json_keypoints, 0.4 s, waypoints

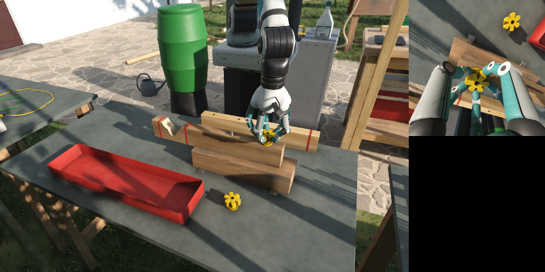R 568 264 172, 0 0 -100, -48 -88 0, 40, tips 0 -29 146, 29 -9 146, 16 24 146, -16 19 146, -24 -7 146. Base. Camera 1178 403 584, -72 -41 -56, -46 89 -6
{"arm": {"points": [567.5, 264.5, 291.7, 581.9, 290.4, 171.6, 553.1, 238.1, 171.8], "thumb": [0.0, -29.2, 145.8], "index": [29.1, -9.1, 145.9], "middle": [16.3, 24.2, 146.5], "ring": [-15.9, 19.4, 146.2], "little": [-24.1, -7.2, 145.9]}, "base": [0.0, 0.0, 0.000]}

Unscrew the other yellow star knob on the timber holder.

{"arm": {"points": [568.3, 263.9, 292.1, 561.3, 284.0, 172.1, 575.3, 243.8, 172.1], "thumb": [0.0, -11.8, 137.2], "index": [2.7, -0.9, 131.8], "middle": [0.3, 0.3, 131.5], "ring": [2.1, -1.4, 131.7], "little": [-1.1, -0.8, 132.2]}, "base": [0.0, 0.1, 0.000]}
